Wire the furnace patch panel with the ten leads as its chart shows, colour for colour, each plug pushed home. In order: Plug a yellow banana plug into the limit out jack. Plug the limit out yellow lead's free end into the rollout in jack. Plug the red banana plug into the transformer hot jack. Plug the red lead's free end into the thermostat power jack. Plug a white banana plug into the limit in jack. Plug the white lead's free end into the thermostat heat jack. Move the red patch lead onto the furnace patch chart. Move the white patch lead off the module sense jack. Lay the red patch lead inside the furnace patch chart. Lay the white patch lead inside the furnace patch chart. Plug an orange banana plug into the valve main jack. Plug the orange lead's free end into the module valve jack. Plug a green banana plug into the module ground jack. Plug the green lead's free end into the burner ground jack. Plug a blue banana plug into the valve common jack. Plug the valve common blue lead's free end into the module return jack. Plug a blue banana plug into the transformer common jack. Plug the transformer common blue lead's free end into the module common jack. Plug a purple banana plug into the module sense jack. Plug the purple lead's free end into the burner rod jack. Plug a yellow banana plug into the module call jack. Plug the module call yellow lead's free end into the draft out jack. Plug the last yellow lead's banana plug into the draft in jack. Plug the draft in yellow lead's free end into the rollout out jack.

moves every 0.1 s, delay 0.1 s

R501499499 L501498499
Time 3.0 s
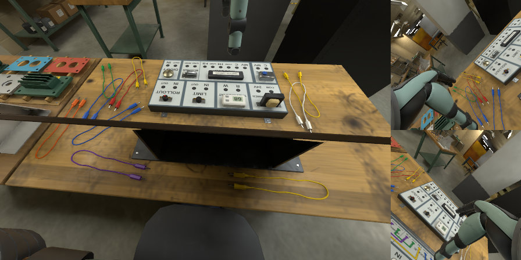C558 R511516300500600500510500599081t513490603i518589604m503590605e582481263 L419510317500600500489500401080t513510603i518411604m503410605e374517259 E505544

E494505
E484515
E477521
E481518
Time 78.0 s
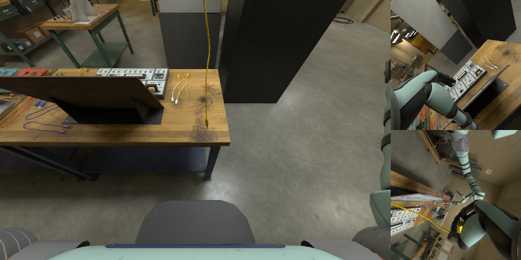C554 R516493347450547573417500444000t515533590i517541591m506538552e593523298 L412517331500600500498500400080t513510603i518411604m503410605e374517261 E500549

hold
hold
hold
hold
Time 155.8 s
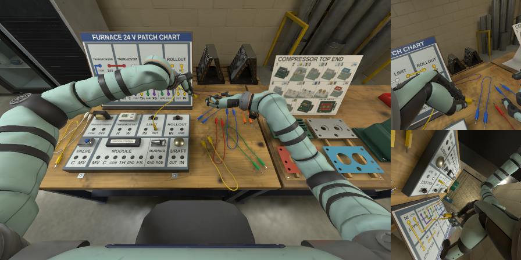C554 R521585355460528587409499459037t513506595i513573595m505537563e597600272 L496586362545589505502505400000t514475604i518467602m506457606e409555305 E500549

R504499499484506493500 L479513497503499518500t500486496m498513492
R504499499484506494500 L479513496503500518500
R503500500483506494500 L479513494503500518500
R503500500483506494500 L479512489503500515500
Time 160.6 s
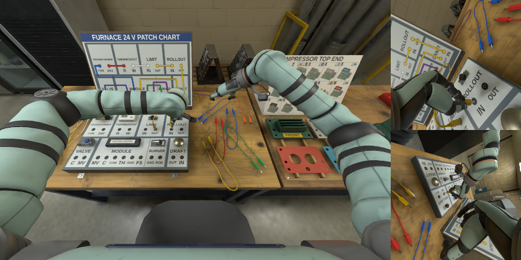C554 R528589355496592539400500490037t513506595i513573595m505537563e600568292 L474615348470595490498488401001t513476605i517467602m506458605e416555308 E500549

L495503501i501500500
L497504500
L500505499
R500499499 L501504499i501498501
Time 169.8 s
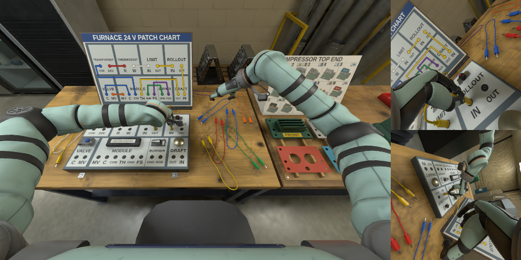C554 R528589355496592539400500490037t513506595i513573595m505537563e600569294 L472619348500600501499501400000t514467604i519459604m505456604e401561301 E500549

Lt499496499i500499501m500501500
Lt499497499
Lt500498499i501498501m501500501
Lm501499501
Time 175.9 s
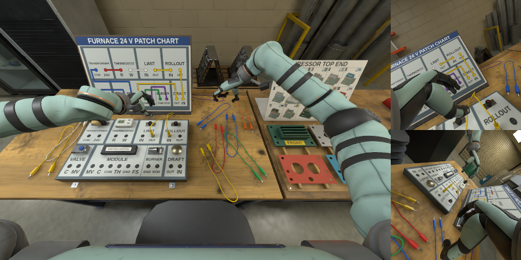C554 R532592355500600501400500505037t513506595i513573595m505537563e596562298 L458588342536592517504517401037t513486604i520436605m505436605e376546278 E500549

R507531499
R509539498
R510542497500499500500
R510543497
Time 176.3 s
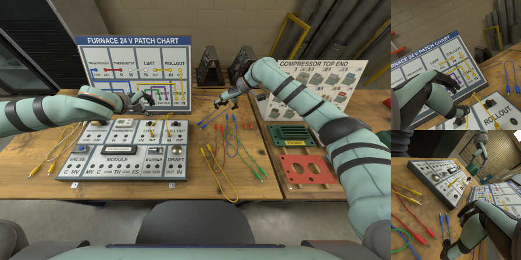C554 R535606355500600500400500505037t513506595i513573595m505537563e597570295 L458589342536592517504516401037t513486604i520436605m505436605e376546278 E500549

R509543498
R508541498
R507534499
R505528499
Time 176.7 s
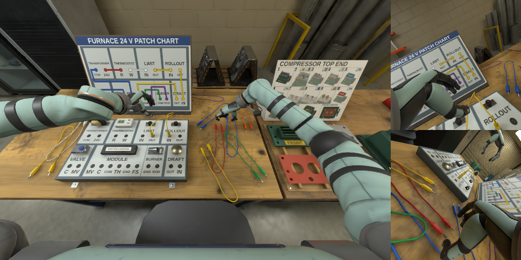C554 R539626355500600500400500504037t513506595i513573595m505537563e595579291 L458588342536592517504516401037t513486604i520436605m505436605e376546278 E500549

R503522498
R501516498
R500511499
R500507499t500502498i500497497
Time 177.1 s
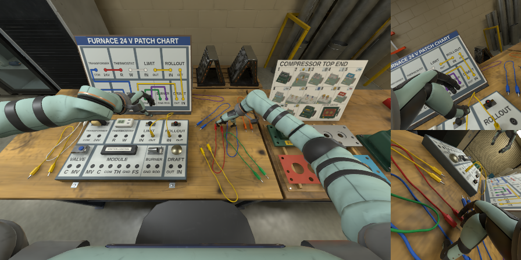C554 R540637354500600500400500505037t513506595i513573595m505537563e592584290 L458588342536592517504516401037t513486604i520436605m505436605e376546278 E500549

R500504499t500502500i500499500
R500502499t500504500i500496500m500500498
R501501499t500504497i500496498m500500499
R501502499m500500501
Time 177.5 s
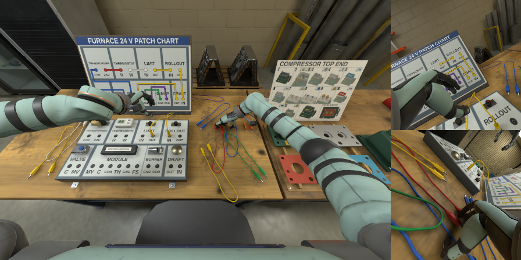C554 R540639355500600500400500505034t513508594i513571594m505537562e591586290 L458588342536592517504516401037t513486604i520436605m505436605e376546278 E500549

R500503499m500500501
Rt500503499i501496500
Rt500505499i500495500
R499502499
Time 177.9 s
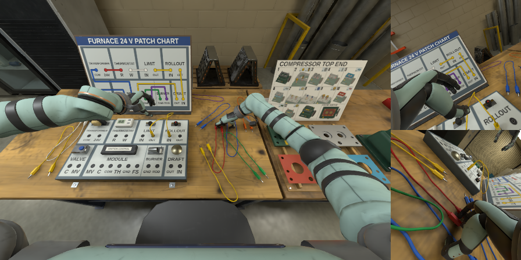C554 R540640355499600500400499505028t513511591i513566591m505537562e591586290 L458588342536592517504516401037t513486604i520436605m505436605e376546279 E500549

Rt500504500i500496501
R498502499t501505500i501496501
Rt501507500i500496501
R498500500t500498500i500499500
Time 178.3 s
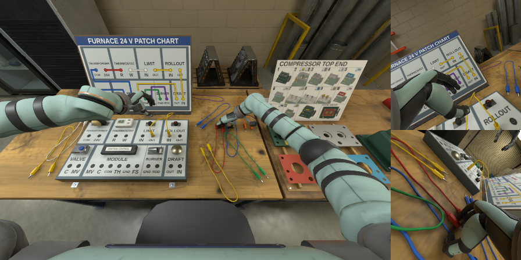C554 R540640355499600500400499505019t513517590i514559591m505537562e591586290 L458588342536592517504516401037t513486604i520436605m505436605e376546279 E500549

Rt500502499i500495498m500500498
Rt500504499i501493498m500500497
Ri501493498
Rm500500497
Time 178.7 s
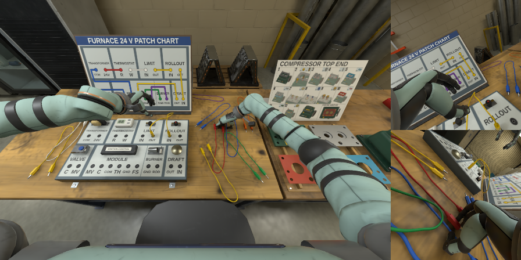C554 R539641355500600500400500505013t514520590i515555590m505537561e590586290 L458588342536592517504516401037t513486604i520436605m505436605e377546278 E500549

Rt501505499i501495499m500500497
Rt501505499
Rt501502501i500499502m500500504
Rt500503501i499503502
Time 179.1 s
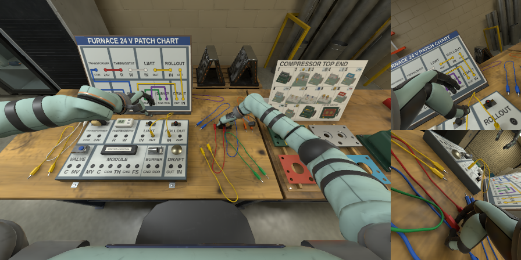C554 R539640355500600500400500505006t514525589i516549589m505537557e590586290 L458588342536592517504516401037t513486604i520436605m505436605e376546278 E500549

Rt500501500i499500501
Rt500504498i500497499m500501500
Ri501495498m500500497
Rt501505498i501495498
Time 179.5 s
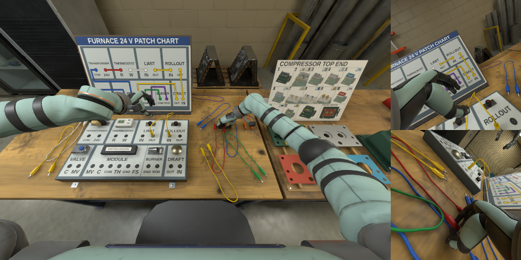C554 R539640355500600500400500505005t514526590i515550591m505537561e590586290 L458588342536592517504516401037t513486604i520436605m505436605e376546278 E500549

Rt501505498i501495498m500500497
Rt500503499i500497499m500500497
hold
hold
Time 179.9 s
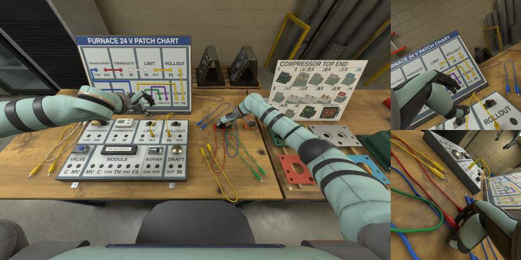C554 R539640355500600500400500505004t514526590i515549590m505537558e590586290 L458588342536592517504516401037t513486604i520436605m505436605e376546278 E500549

R500498499t501504499
R500496499
R500493499
R500490498i501497499
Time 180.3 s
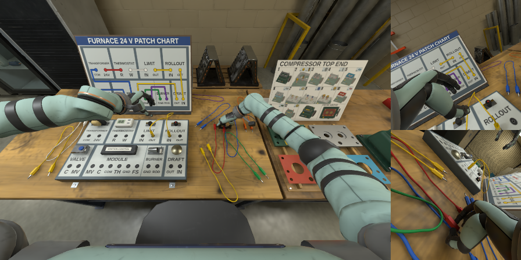C554 R539640355500600500400500505004t515526590i515549591m505537556e591586290 L458588342536592517504516401037t513486604i520436605m505436605e376546278 E500549

R500486498m500500501
R501481499499502501500
R501475499497505501500i500496499
R501471499496507501500
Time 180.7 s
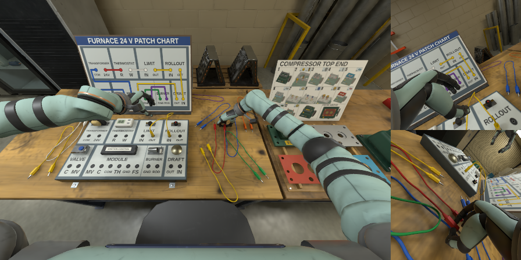C554 R539634354500600500400500506004t515526591i516549591m505537557e593584290 L458588342536592517504516401037t513486604i520436605m505436605e376546278 E500549

R501468499495510502500t500504498
R501465499493513502500t500505498i501496498m500500499
R501464499492515503500t500506498i501495498m500501498
R501464499492516503500t501507497i501494497
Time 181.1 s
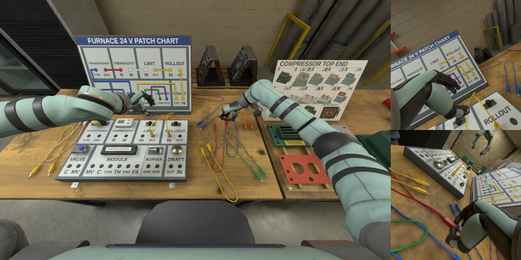C554 R539621354497600492402499521003t515527590i515548591m505537557e598577291 L458588342536592517504516401037t513486604i520436605m505436605e376546278 E500549

R501463499491516503500
R501463499492516503500t501508497i501493497m500500498
R502464499492516504500
R502464498492516505500
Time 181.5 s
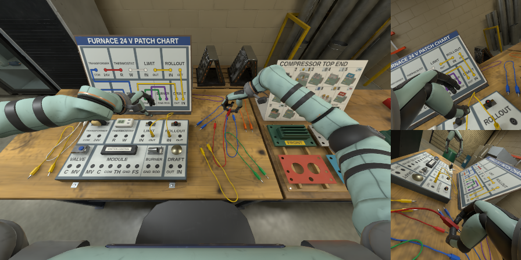C554 R539605354489598481411499545003t515528590i515548592m505538555e603569291 L458588342536592517504516401037t513486604i520436605m505436605e376546278 E500549

R502463498493516505500
R502463498494516506500
R502464498494516506500
R502463498494516506500
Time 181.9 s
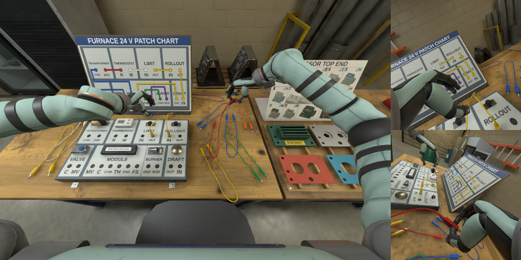C554 R540589353476594475425498566002t515528591i515548592m505537554e608561289 L458588342536592517504516401037t513486604i520436605m505436605e376546278 E500549

R501463498494516507500
R501464498494515507500
R502464498495516507500
R502464497496516508500
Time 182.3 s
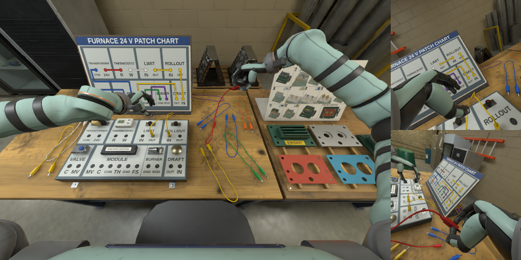C554 R540573353461588475444499583002t515528591i515548592m505537554e612553287 L458588342536592517504516401037t513486604i520436605m505436605e376546278 E500549

R502464496496516508500
R502463497497516508500
R502464497498516509500
R502464497498516509500
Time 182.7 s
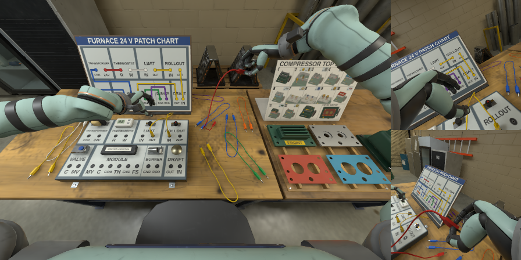C554 R540557352445582482467498594002t515528591i515548592m505537554e616545283 L458588342536592517504516401037t513486604i520436605m505436605e376546278 E500549

R501464497498515508500
R501464496498515508500
R501464496499516509500
R501463496500516509500
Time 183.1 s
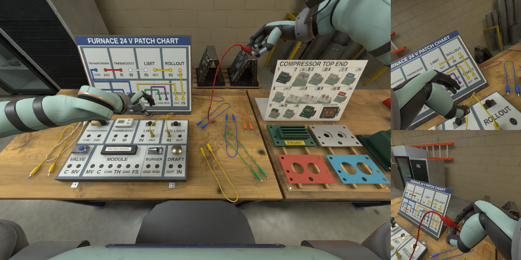C554 R540541352432573495491498600002t515528591i515548592m505537554e619537279 L458588342536592517504516401037t513486604i520436605m505436605e376546278 E500549

R501463496500516509500i502492495m500501499
R500464496501516509500
R500464495502516508500
R500464495503516508500
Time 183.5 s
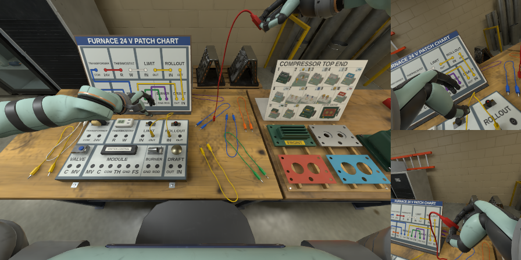C554 R541525351424563514517498599002t515528591i516548592m505538553e620529275 L458588342536592517504516401037t513486604i520436605m505436605e376546278 E500549

R499464496503516509500
R497465495502515508500
R490467495502513507500
R482471494502510506500
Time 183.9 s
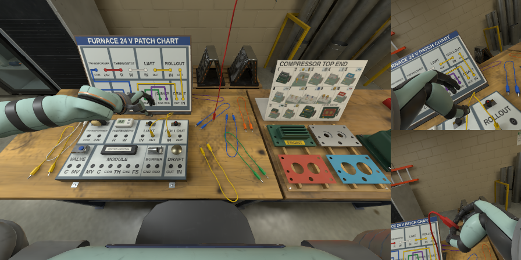C554 R540509351423553535540498592003t515528591i516548592m505538553e618522275 L458588342536592517504516401037t513486604i520436605m505436605e376546278 E500549

R472474493501507504500
R463477492500504502500
R461481492500502501500
R464485492
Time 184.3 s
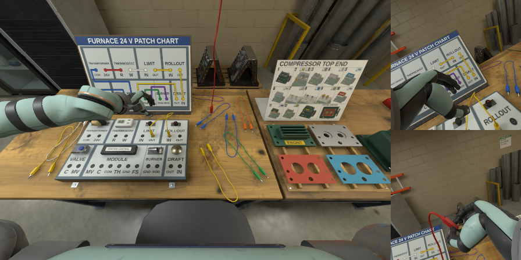C554 R528498349424547544551500586003t515528591i516548592m505538553e609514282 L458588342535592517504516401037t513486604i520436605m505436605e376546278 E500549

R474489494501500500500
R485493495
R495496497
hold
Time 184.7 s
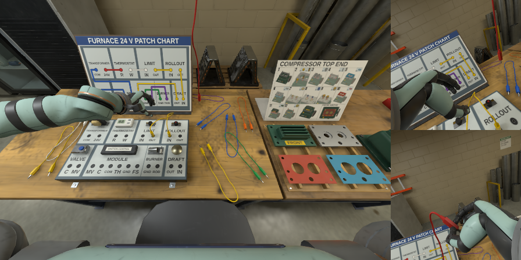C554 R516493347424547545551500586003t515528591i516548592m505538553e600508287 L458589342536592517504516401037t513486604i520436605m505436605e377546278 E500549

hold
hold
R500499498
hold
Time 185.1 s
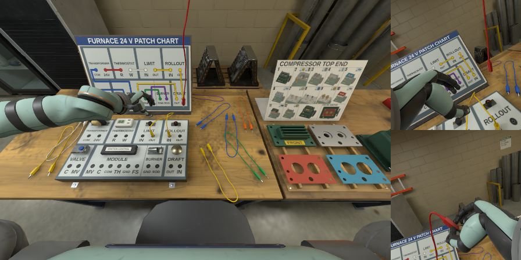C554 R516493347424547545551500586003t515528591i516548592m505538553e600508287 L458588342536592517504516401037t513486604i520436605m505436605e376546278 E500549

hold
hold
hold
hold
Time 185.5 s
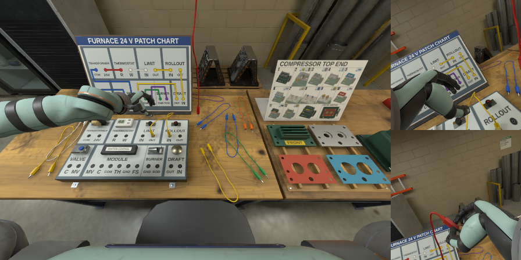C554 R516493347424547545551499586003t515528591i516548592m505538553e600508287 L458588342536592517504516401037t513486604i520436605m505436605e377546278 E500549

hold
hold
hold
hold
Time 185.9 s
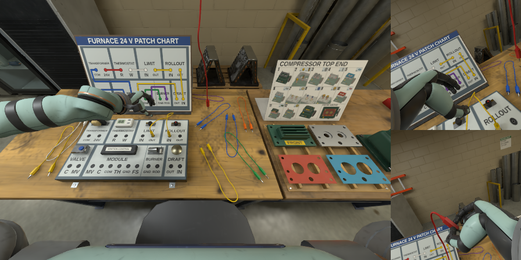C554 R516493347424547545551500586003t515528591i516548592m505538553e600508287 L458588342536592517504516401037t513486604i520436605m505436605e377546278 E500549

hold
hold
hold
hold
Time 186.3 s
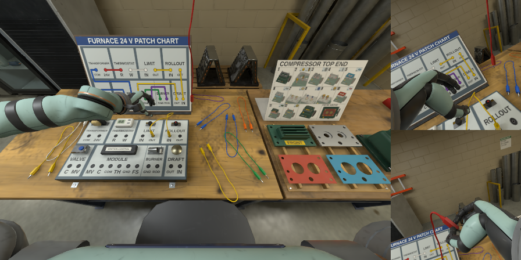C554 R516493347424547545551500586003t515528591i516548592m505538553e600508287 L458588342536592517504516401037t513486604i520436605m505436605e377546278 E500549

hold
hold
hold
Rt502507496i500493496
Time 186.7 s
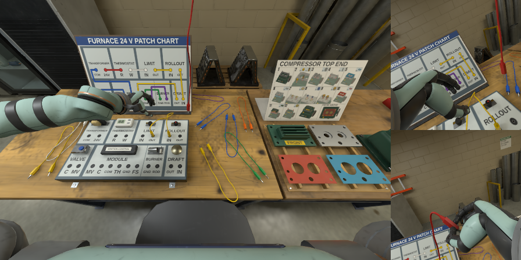C554 R516493347424547545551500586003t515528591i516548592m505538553e600508287 L458588342536592517504516401037t513486604i520436605m505436605e377546278 E500549

hold
hold
hold
hold
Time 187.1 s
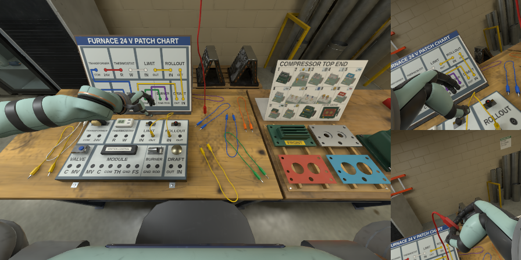C554 R516493347424547545551500586003t515528591i515548592m505538553e600508287 L458588342536592517504516401037t513486604i520436605m505436605e377546278 E500549

hold
hold
hold
hold
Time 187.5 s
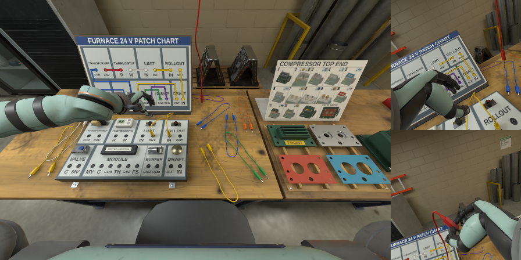C554 R516493347424547545551500586003t516528591i515548592m505538553e600508287 L458588342536592517504516401037t513486604i520436605m505436605e377546278 E500549

hold
hold
hold
hold
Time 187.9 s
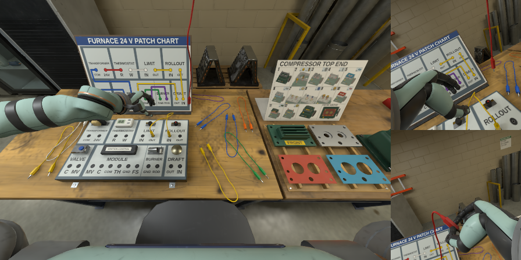C554 R516493347424547545551500586003t516528590i515548592m505538553e600508287 L458588342536592517504516401037t513486604i520436605m505436605e377546278 E500549

hold
hold
hold
hold
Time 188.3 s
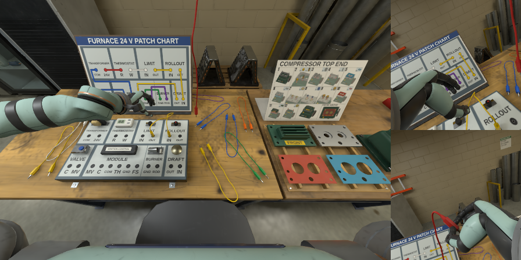C554 R516493347424547545551500586003t516528590i515548592m505538553e600508287 L458588342536592517504516401037t513486604i520436605m505436605e377546278 E500549

hold
hold
hold
hold
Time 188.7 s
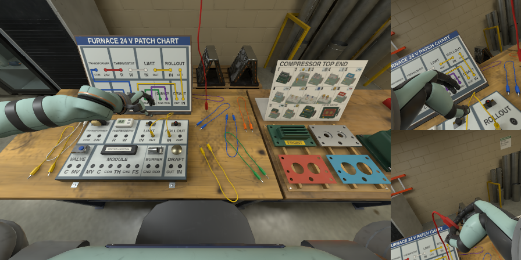C554 R516493347424547545551500586003t516528590i515548592m505538553e600508287 L458588342536592517504516401037t513486604i520436605m505436605e377546278 E500549

hold
hold
hold
hold
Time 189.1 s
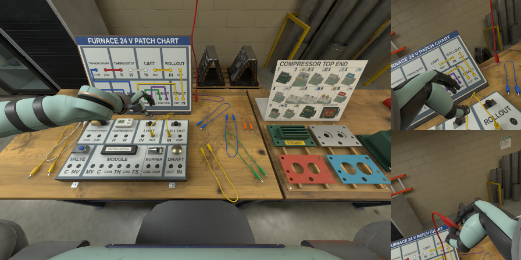C554 R516493347424547545551500586003t516528590i515548592m505538553e600508287 L458588342536592517504516401037t513486604i520436605m505436605e377546278 E500549

hold
hold
hold
hold
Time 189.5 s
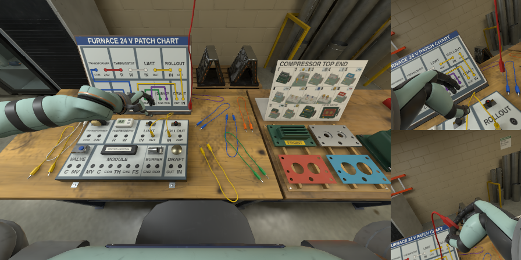C554 R516493347424547545551500586003t516528590i515548592m505538553e600508287 L458588342536592517504516401037t513486604i520436605m505436605e377546278 E500549

hold
hold
hold
hold
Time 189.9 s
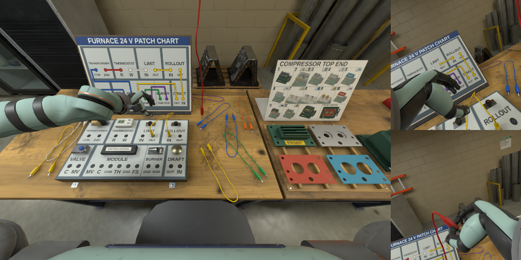C554 R516493347424547545551500586003t516528590i515548592m505538553e600508287 L458588342536592517504516401037t513486604i520436605m505436605e377546278 E500549

hold
hold
Rt500507497
hold
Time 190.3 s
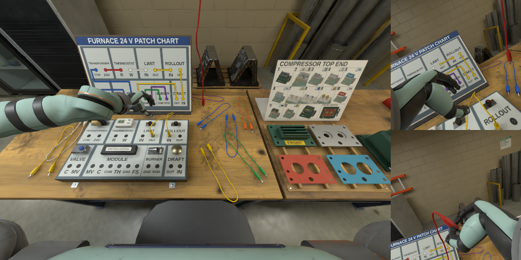C554 R516493347424547545551500586003t516528590i515548592m505538553e600508287 L458588342536592517504516401037t513486604i520436605m505436605e377546278 E500549

hold
hold
hold
hold
